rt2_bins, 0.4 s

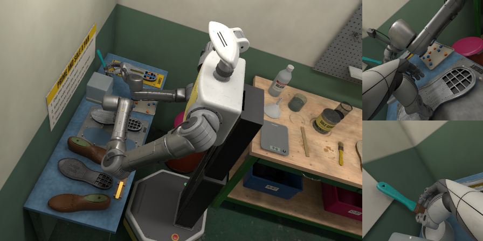R 608 -405 110, 91 1 -41, 0 -100 -2, 22, tips 15 32 134, 26 69 135, 6 70 135, -11 46 60. L 454 -147 67, -1 -3 -100, 3 100 -3, 81, tips 11 -2 134, 25 -100 136, 7 -100 136, -11 -100 131. Base. Camera 231 931 1439, -6 -64 -76, -95 -18 24

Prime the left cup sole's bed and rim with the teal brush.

0 128 128 127 128 128 128 238 128 128 128 128 128 128 128 128 128 128 128 128 128 132 129 129 128 129 55 128 128 128 128 128 128 128 128 128 128 128 128 128 128 128
